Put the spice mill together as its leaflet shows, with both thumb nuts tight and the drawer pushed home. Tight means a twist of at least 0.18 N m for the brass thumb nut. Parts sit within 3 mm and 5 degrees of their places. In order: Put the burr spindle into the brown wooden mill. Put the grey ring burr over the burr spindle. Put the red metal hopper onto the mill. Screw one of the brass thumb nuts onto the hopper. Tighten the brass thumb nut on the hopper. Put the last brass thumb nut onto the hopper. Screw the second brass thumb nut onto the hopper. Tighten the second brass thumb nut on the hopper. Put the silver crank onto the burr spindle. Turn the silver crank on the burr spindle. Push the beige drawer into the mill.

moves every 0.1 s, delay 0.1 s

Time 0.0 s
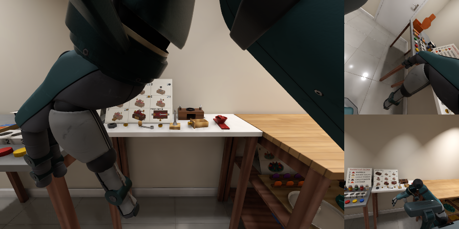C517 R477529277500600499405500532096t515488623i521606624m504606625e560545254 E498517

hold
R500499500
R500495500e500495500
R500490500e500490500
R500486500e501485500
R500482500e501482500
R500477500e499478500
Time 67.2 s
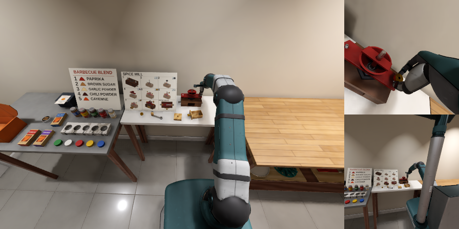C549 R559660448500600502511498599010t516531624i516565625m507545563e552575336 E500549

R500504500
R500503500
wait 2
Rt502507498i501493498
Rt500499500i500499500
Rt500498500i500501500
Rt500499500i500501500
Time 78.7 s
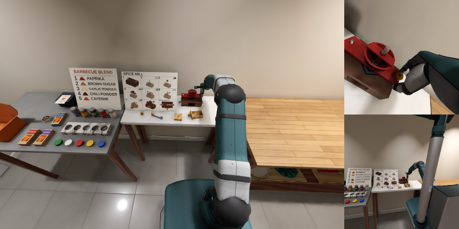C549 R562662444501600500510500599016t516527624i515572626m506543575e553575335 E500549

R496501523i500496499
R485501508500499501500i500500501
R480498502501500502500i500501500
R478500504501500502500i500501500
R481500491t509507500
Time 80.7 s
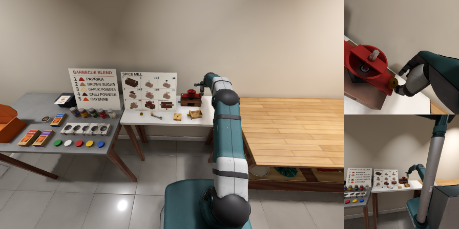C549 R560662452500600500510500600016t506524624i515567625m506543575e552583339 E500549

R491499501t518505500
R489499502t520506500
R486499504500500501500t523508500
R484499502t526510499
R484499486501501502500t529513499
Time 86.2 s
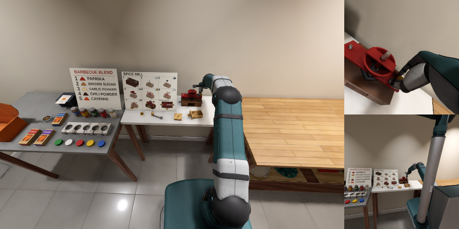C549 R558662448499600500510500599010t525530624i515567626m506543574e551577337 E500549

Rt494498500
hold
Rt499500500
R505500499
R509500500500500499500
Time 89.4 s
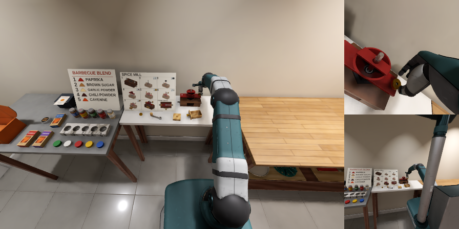C549 R557662451499600501509499600011t499529621i515567626m506543574e550581338 E500549

R497499493t537509498
R495499492
R492499491t535504499
R491499493t534501499
R491498496t534500500
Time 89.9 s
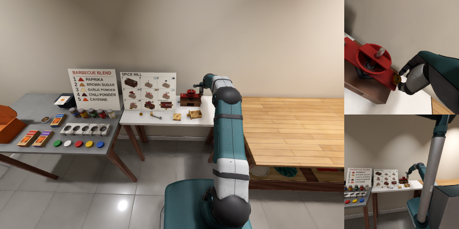C549 R557663448499600499510501600011t515529624i515567626m506543574e551578337 E500549

R503500500500501500500t503499500
R510500500t484493503
R507499499500501500500t481492503
hold
R500498500t493492501i500505500
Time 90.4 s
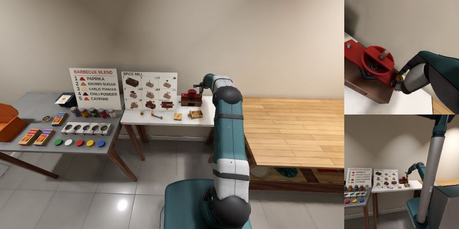C549 R559662448499600500511500599013t518527624i515567626m506543574e552577337 E500549

R500489500t497493500i500506500
R498476499
R494464497501499500500
R488460494502498500500
R474468486504496500500
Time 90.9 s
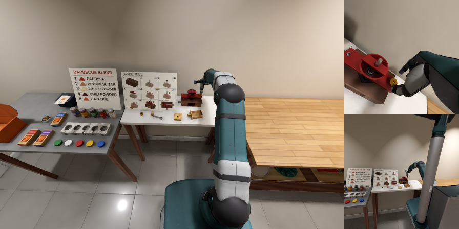C549 R557651447499600501510499599023t515521624i515573626m506543575e551573334 E500549

R461480477505494499500
R453491473506492499500
R451497472506492500500
R450501473506492500500
R449501473506492501500
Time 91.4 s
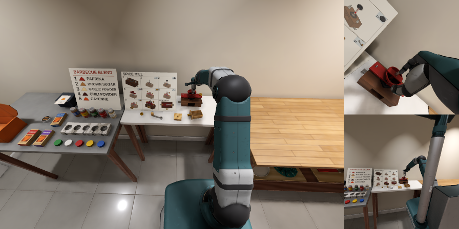C549 R534644434499599512497488599023t515520624i515573626m506543575e543555320 E500549

R448500476506491501500
R446500480506491501500
R445500485506490501500
R444501489506490501500
R443501492507490501500
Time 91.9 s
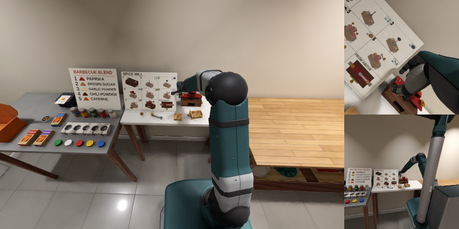C549 R508644425495597523481476595023t515520624i515573626m506543575e534551314 E500549

R443501494507490502500
R443502495506491502500
R444504494505491502500
R445510493503491501500
R446515492500491500500
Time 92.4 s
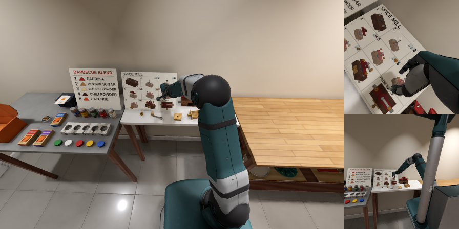C549 R480646423488594531467467588023t515520624i515573626m506543575e524554315 E500549

R449522490496492499500
R452527489494492498500
R455529489493493497500
R458528489493493497500
R462526490493494497500
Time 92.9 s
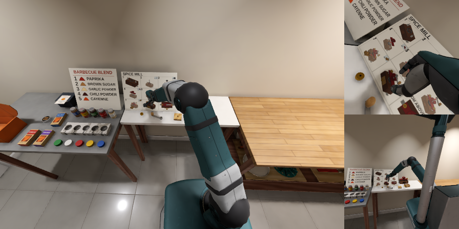C549 R456659417489597520454478586023t515520624i515573626m506543575e513564320 E500549

R467523490494495497500
R472520492495495497500
R476517493496496497500
R481514495497497498500
R485510496497498499500
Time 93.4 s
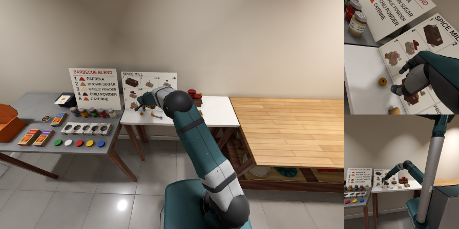C549 R444668413493599511447487584023t515520624i515573626m506543575e506572323 E500549

R491505497
hold
hold
R500500500
R500502500
R500511500498500498500
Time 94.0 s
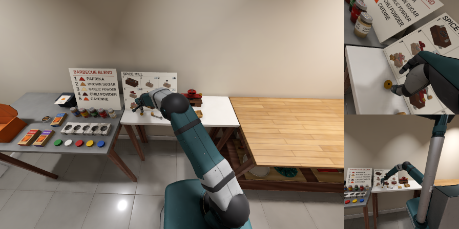C549 R441671412494599509445489583023t515520624i515573626m506543575e504575323 E500549

R500520500496499497500
R499524501495500497500
R499523501496500497500
R500518501497500498500
R500514500497500498500
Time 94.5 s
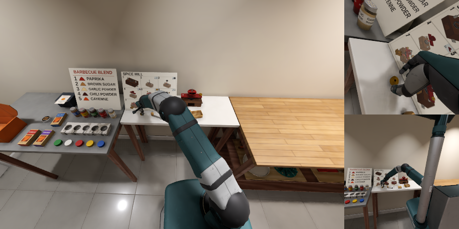C549 R440679412498600503445497583023t515520624i515573626m506543575e502582326 E500549

R500507500
hold
hold
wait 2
Rt500505500i500495500
hold
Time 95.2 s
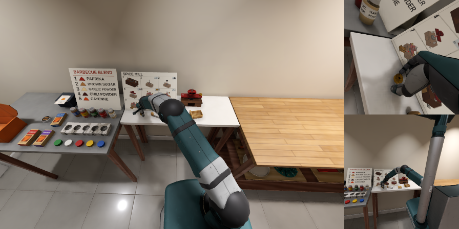C549 R440683412500600500445500583022t515521624i515572626m506543575e501585328 E500549

Rt500505500i500494500
Rt500504500i500494500
Rt500503500i500494500
Rt500503500i500494500
Rt500504500
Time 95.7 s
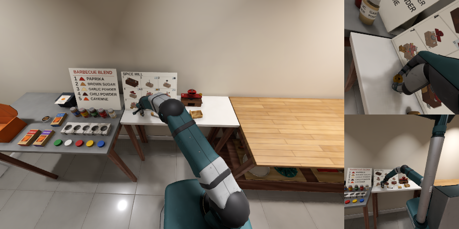C549 R440683412500600500445500583011t515527624i515564626m506543575e501585327 E500549

Rt500502500i500496499
Rt500508498i501490497m500500497
Rt501514496i503485495
Rt501515495i503484494m500500497
Rt501517495i502483494m500500497
Ri502484495m500500497
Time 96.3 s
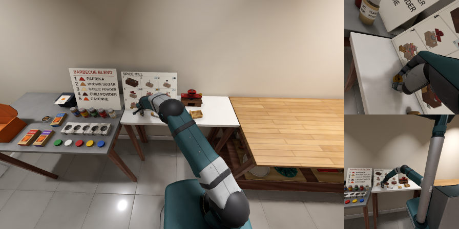C549 R440683412500600500445500583009t515528624i516562625m506544572e501585327 E500549

Rt501516496m500500497
Rm500500497
R502493501502500501500
R505483501505501503500t502517495m500500497
R509469502509501506500
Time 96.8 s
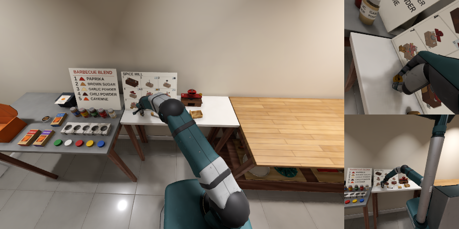C549 R441681413499600502445498583010t515528624i516562626m506544567e502582326 E500549

R512458502512502508500m500500497
R515451503514502509500
R519450503515503509500
R528456503514504508500m500501499
R539467504510506506500
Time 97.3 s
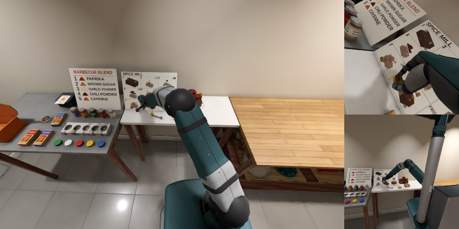C549 R448659415485596525451471582009t515529624i516562626m506544564e511563319 E500549

R549480504506507503500
R554492505503508501500
R556498505501509500500
R557500505500509500500
R558500505499509500500
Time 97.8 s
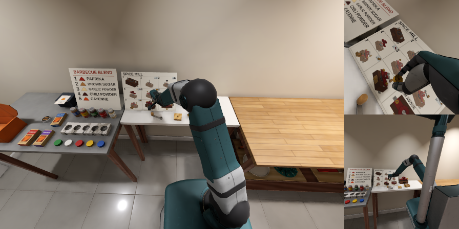C549 R473652417485592535463462585010t515529624i516562626m506545563e522555316 E500549

R558500505499509499500
R557500505500509499500
R558500505500510500500
R557500507500510500500
R556500512500510500500
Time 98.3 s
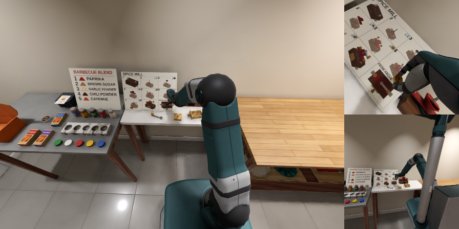C549 R502652420491593537478462590010t515529624i516562626m506545563e533552315 E500549

R549500523500509499500
R538500537500507499500
R526501548498505499500
R517501554496504499500
R510501548492502499500
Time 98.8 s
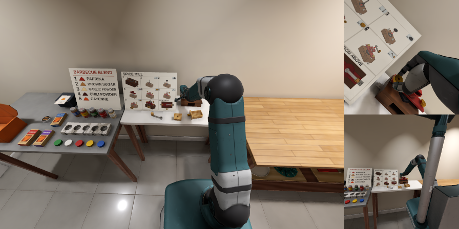C549 R521652436496593535489464593010t515529624i516562626m506545563e538560325 E500549

R506502534488501499500
R503502519485501499500
R501502509485500499500
R500503504487500499500
R500504502489500499500
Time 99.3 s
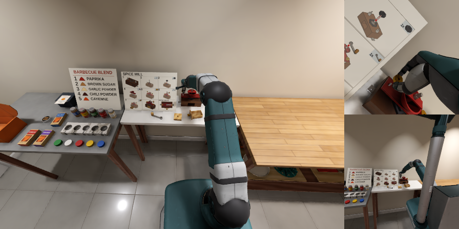C549 R523654448498599516491484598010t515529624i516562626m506545563e538570332 E500549

R500506501491500499500
R500508500493500499500t503516495
R500508500496500499500
R500504500498500500500
hold
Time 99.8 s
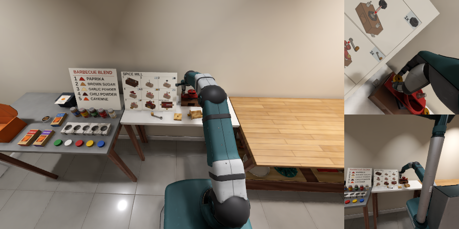C549 R523657448500600501490499600010t516529624i516562626m506545563e538577336 E500549

hold
R500503502501499500500
R501505503502499499500
R501506502502499499500
R500505500
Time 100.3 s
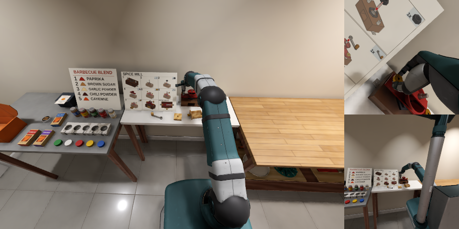C549 R523658449500600501490499599010t517529624i516562626m506545563e538577337 E500549

R500504500
R500504500
R500504500
R500504500
hold
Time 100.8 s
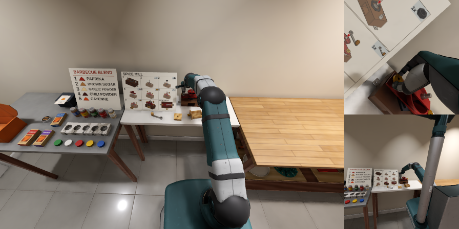C549 R523661449501600502489498599010t517529624i516562626m506545563e538578337 E500549

R500501500
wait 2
Rt500508498i501492497
Rt500499500i500499500
Rt500498500i500502500
Rt500496500i500504500
Ri500503500
hold
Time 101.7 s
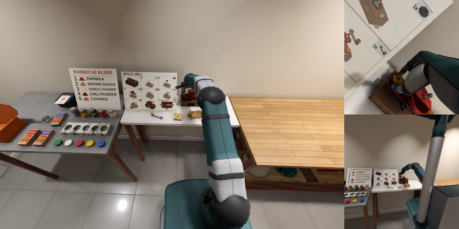C549 R523662449501600502489498599015t516525624i516565626m506545563e538578337 E500549

Rt500502500i500502500m500498503
Rt499502500m500497505
Rm500499509
Rm500500506
hold
R497500500499503503500m500501502
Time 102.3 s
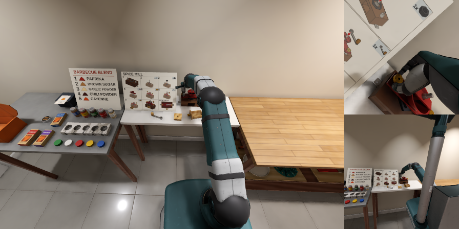C549 R523661449501600502489498599014t516526624i516568626m507543571e538578337 E500549

R492499499498508507500
R489499494498509508500
R491499486499506505500
R499499487m500500501
R510499496500500499500
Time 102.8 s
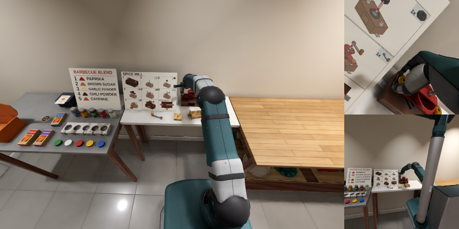C549 R519661446492600500499500600015t515526624i516568626m507543573e537575335 E500549

R518500501499500498500
R523500497499500498500i499496499
R522500503500500498500
R514500521i499488498
R501501527i500490498
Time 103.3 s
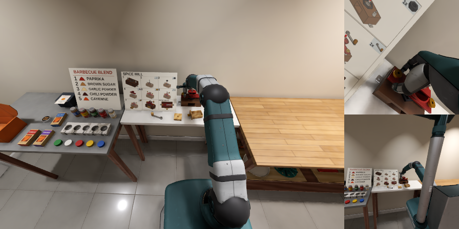C549 R527661447495600500499500600016t515526624i515570626m507543574e539578338 E500549

R490502514499500501500i500498499
R483500501500500502500i500502500
R478499502501500503500t504503500i500503501
R480500497t508505500
R487500480t510511500
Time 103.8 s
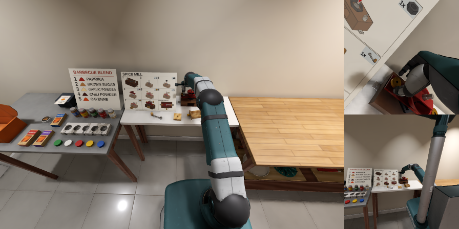C549 R520661453493600500499500600024t510517625i515567625m507543574e536583340 E500549

R501500473t506511499
R513498485500500499500t501503500
R519500498t498499500
R523501498499501498500
R523501503499501498500t498498500i499494499
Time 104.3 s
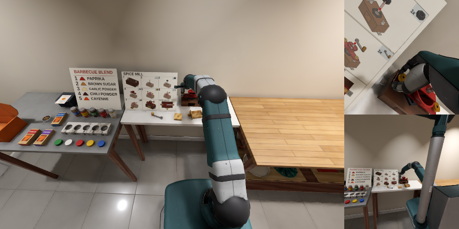C549 R523661445494600501499499600016t516528624i516574626m507543574e539574335 E500549

R515501521i499489498
R501501527i500491498
R488502514500500501500i500499500
R482499501501500502500
R478499502501500502500i500502501
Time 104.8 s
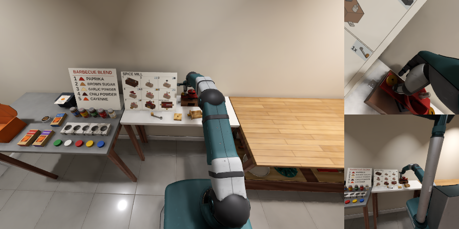C549 R525662452494600500499500600016t509524624i515566625m507543574e538583339 E500549

R480500497500500502500t508504500i500501500
R486500479t511511499
R500499473t508512499
R513498485501500499500t502503500
R519500498500500498500t498499500
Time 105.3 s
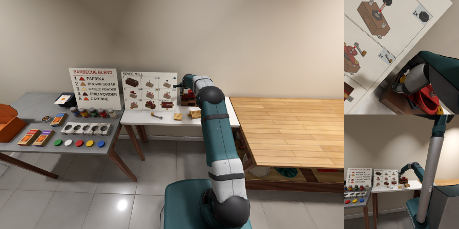C549 R519661446492600500499500600013t517527624i515567625m507543574e537576336 E500549

R524501498499500498500
R523501503499501498500i499494499
R514501521i499489499
R500501527i500491499
R488502514500500501500i500499500
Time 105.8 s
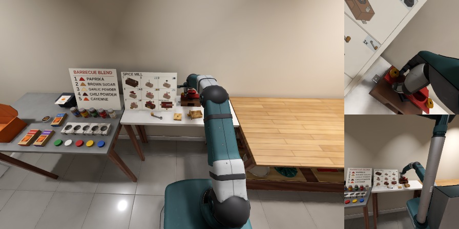C549 R527661451495600500500500600013t515527624i515566625m507543574e539582340 E500549

R482499501501500502500
R478499502501500502500i500502500
R480500497500500502500t508505500
R486500479t511511500i500501500
R500499473t508512499
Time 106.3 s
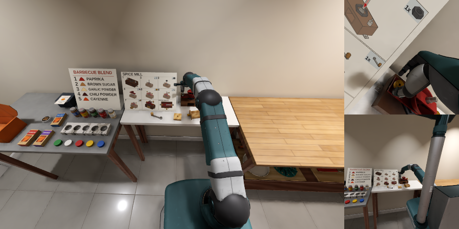C549 R519662451492600500499500600018t514522625i515567625m507543574e536579337 E500549

R513498485500500499500t501503500
R519501498500500498500t498499500
R524502498500500498500
R524501503499501498500t498498500i499495499
R515501521i499490499
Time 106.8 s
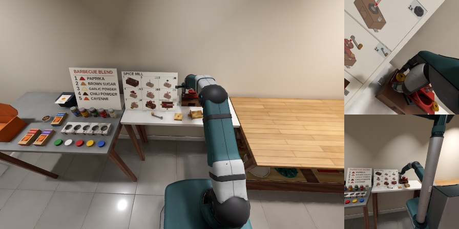C549 R525661445494600501499499600017t516527624i515575626m507543574e539574335 E500549

R501501527i500491499
R488502514500500501500i500498500
R482499501501500502500i500501500
R478498502501500502500t504503500
R480500497501500502500t508505500
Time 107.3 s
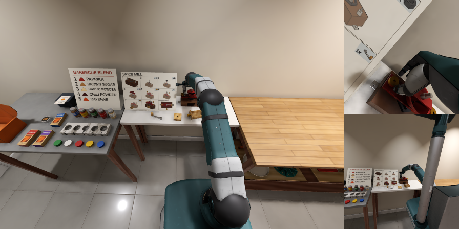C549 R523662452494600500499500600019t508521625i515566625m507543574e537584340 E500549

R486500479t511511499
R500499473t508512498
R513498485500500499500t501503500
R519501498499500498500t498499500
R524502498499500498500
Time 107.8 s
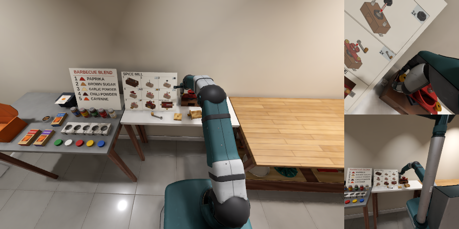C549 R521661446493600501499499600014t517528624i516570626m507543574e538575336 E500549

R523501502499501498500i499495499
R515501520i500490498
R500501527i500492498
R488502514500500501500i500498500
R482499501501500502500i500501501
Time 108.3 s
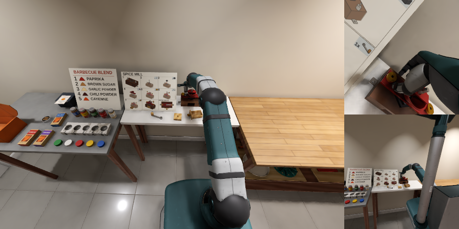C549 R527662452495600499499501600015t513525624i515566624m507543574e539583339 E500549

R478498502501500502500
R480500497500500502500t508504500
R486500480t510510500
R500500473t507511500
R513498485500500499500t501503500
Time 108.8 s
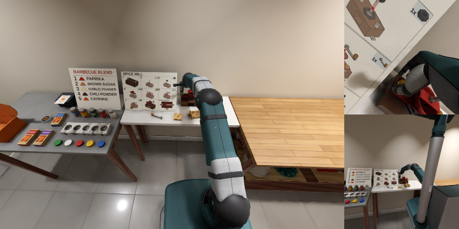C549 R519662447492600500499500600014t516526624i515567626m507543574e537576336 E500549

R519500498500500498500t498500500
R524501498500500498500t497498500
R523500503499501498500i499494499
R515500520i500490498
R500502527i500491498
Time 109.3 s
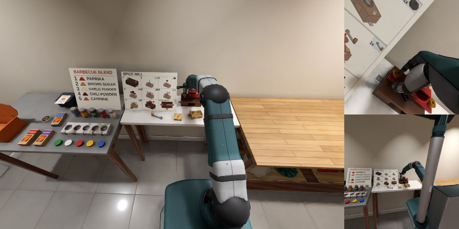C549 R527661447495600500499500600015t515527625i515569626m507543574e539579338 E500549

R488502514500500501500i500499500
R482499501501500502500
R478499502501500502500t505503500i500502501
R482500501t509504500i500501500
R491500492t511510499
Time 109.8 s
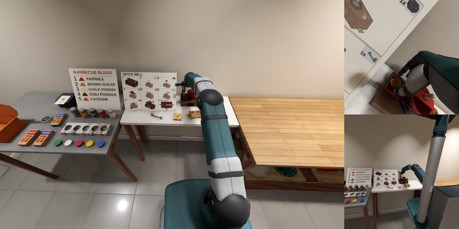C549 R520662453493600499499501600024t509516625i515567626m507543574e536584340 E500549

R503499487t507513498
R512499490t502506499
R511500497500500499500t498500500
hold
Rt497498500
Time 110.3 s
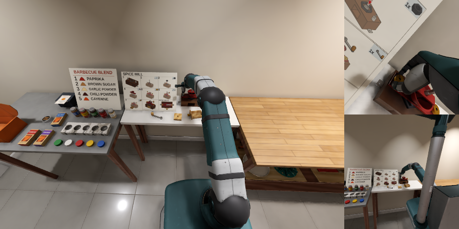C549 R523662449493600500500500600012t518528624i515567625m507543574e538579338 E500549

hold
Rt499499500
R504500500
R511499500500500499500
R513499505
